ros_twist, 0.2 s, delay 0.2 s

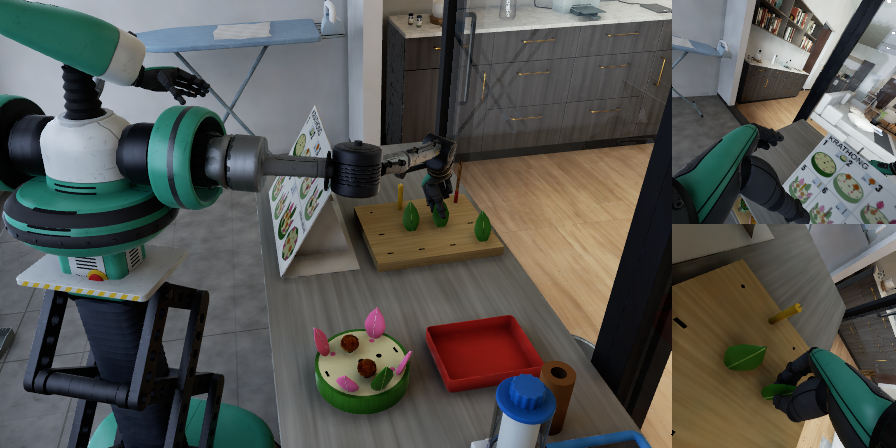R 448 -661 61, -13 -35 -93, 88 39 -27, 3, tips 15 36 125, 24 54 126, 6 54 125, -10 40 64, -21 39 58. L 502 8 325, -12 -85 -51, -99 13 2, 96, tips 15 12 123, 21 -106 124, 4 -106 125, -13 -107 122, -28 -104 102. Base. Camera -875 -700 867, 82 20 -54, 22 -98 -3

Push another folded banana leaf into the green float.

right_twist: {linear: {x: 0.002, y: 0.001, z: 0.070}, angular: {x: -0.03, y: 0.02, z: -0.04}}
right_gripper: {position: 0.000}
right_thumb: {thumb_x: 0.000, thumb_y: 0.000, thumb_z: 0.000}
right_index: {index_x: 0.000, index_y: 0.000, index_z: 0.000}
right_middle: {middle_x: 0.000, middle_y: 0.000, middle_z: 0.000}
right_ring: {ring_x: 0.000, ring_y: 0.000, ring_z: -0.007}
right_little: {little_x: -0.004, little_y: 0.000, little_z: -0.008}
left_twist: {linear: {x: 0.000, y: 0.000, z: 0.000}, angular: {x: 0.00, y: 0.00, z: 0.00}}
left_gripper: {position: 0.096}
left_thumb: {thumb_x: 0.000, thumb_y: 0.000, thumb_z: 0.000}
left_index: {index_x: 0.000, index_y: 0.000, index_z: 0.000}
left_middle: {middle_x: 0.000, middle_y: 0.000, middle_z: 0.000}
left_ring: {ring_x: 0.000, ring_y: 0.000, ring_z: 0.000}
left_little: {little_x: 0.000, little_y: 0.000, little_z: 0.000}
cmd_vel: {linear: {x: 0.000, y: 0.000}, angular: {z: 0.00}}
